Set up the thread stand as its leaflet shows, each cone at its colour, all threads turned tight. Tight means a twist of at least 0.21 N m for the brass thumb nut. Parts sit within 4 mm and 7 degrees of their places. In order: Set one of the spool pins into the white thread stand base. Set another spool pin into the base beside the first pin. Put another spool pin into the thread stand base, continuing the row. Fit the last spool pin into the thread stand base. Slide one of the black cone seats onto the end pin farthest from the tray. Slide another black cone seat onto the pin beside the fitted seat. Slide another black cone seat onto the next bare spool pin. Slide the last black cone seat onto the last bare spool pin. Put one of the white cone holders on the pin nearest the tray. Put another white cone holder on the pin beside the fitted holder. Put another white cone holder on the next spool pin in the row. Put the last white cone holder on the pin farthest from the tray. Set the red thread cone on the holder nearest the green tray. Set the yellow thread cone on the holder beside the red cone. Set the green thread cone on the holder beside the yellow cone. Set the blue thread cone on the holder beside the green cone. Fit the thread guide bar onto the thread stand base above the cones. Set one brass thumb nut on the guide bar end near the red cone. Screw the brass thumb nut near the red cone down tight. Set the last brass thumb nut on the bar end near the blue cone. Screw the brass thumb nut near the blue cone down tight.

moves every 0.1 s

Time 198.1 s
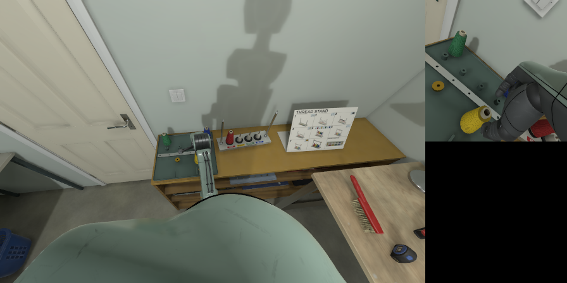C553 R473678370500600500476500597039t520516649i519596650m508553590r487548579e498663268 E524554

R500507499
hold
R500500500
hold
R501501500t500502500i500498500
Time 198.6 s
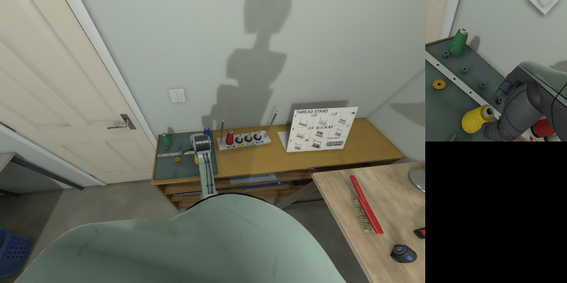C553 R473680370500600500476500597039t520516649i519596650m508553590r487548579e499663267 E524554

R501509500t500505500i500495500
R501518500500499499500
R500520500t500504500i500495500
R500519500500500500500t500504500i500496500
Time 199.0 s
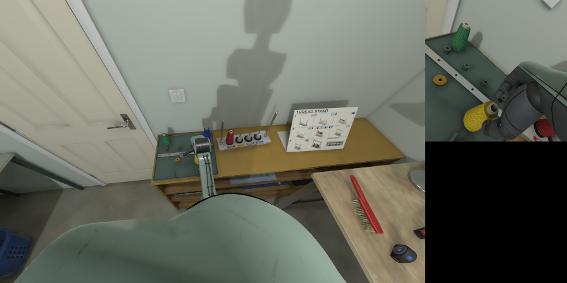C553 R473687370500600500476500597033t520520649i519591650m508553590r487548579e499664265 E524554

R500514500t500504500i500496500
R500508500t500504500i500496500
R500503500t500504500i500496500
R500501500t500504500i500496500
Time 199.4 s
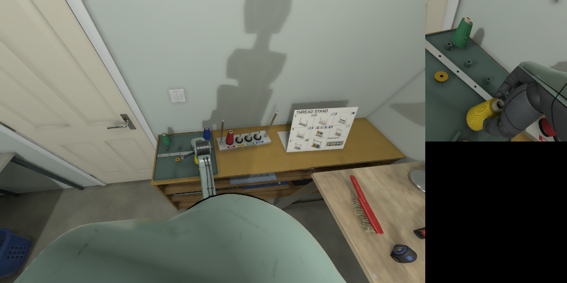C553 R473691370500600500476500597026t520525649i520587650m508553590r487548579e499664263 E524554

Rt500504500i500496500
Rt500505500i501496500
Rt500505500i501496501
Rt500502499i500499500
